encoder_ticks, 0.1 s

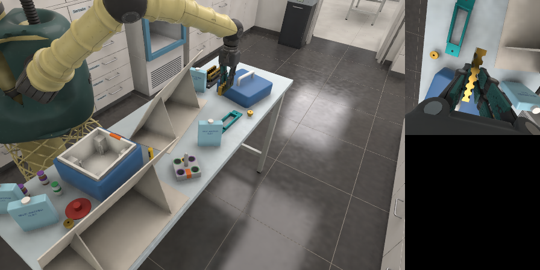R joints 136 21 33 87 -41 -65 -13, 829 -170 970, 0 0 -100, -71 70 0, 18. Torso joints 498. Base. Camera 480 -1199 1589, 18 73 -67, 98 -20 4
3590,2288,2421,3038,1585,1304,1897,18,498,0,0,2048

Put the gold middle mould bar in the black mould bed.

3585,2242,2441,3023,1609,1303,1921,0,499,0,0,2048
